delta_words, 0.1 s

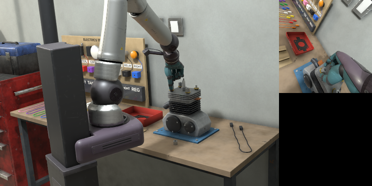R 109 433 1675, 0 100 -1, 19 1 98, 15, tips 15 26 124, 15 68 126, 6 43 74, -10 40 66, -21 39 60. Base. Camera 1451, -2 26 97, 100 7 0

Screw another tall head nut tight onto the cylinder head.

R away 1 ccw 32 close 1t500500500i500500500m500499499r500500499l501500499 B500500500
